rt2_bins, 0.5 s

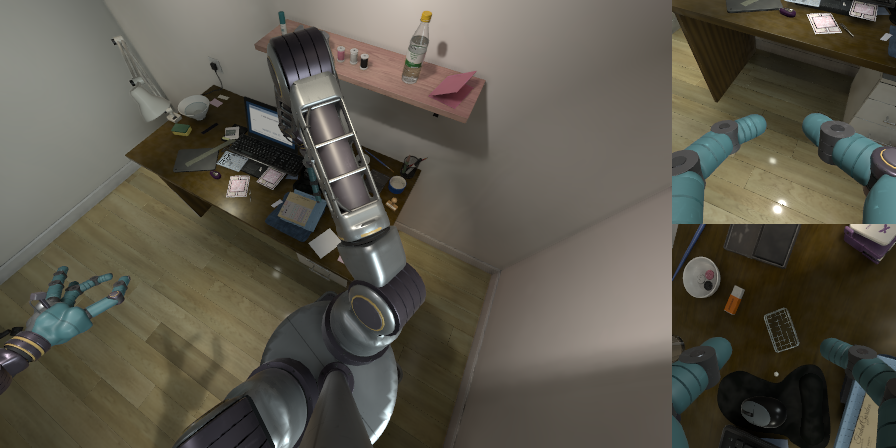R 620 -554 170, -17 -41 -90, -61 76 -24, 99, tips 0 -74 232, 37 161 210, 0 53 234, -37 164 207. L 723 402 229, 53 -68 -51, -77 -64 5, 40, tips 0 35 232, 37 -164 207, 0 -32 234, -37 -164 207. Camera 25 -41 1116, 34 -31 -89, -66 -75 0

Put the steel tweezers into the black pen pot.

0 169 191 118 149 99 75 184 128 141 127 128 128 128 128 113 110 128 128 128 128 128 128 128 128 128 204 128 128 128 128 128 128 128 128 128 128 128 128
